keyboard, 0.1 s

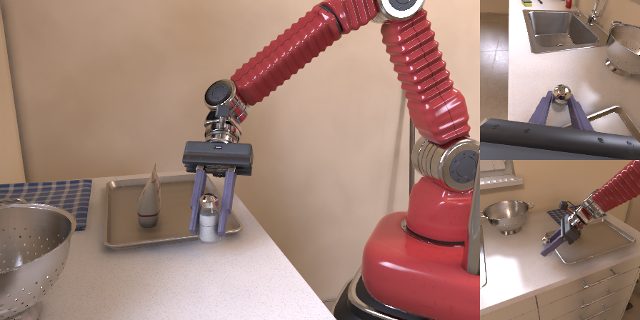R -57 319 699, -11 71 -69, -99 -1 15, 39. Camera 376, 0 27 96, 100 0 0

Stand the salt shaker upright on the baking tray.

> a4 r3 w20 x5
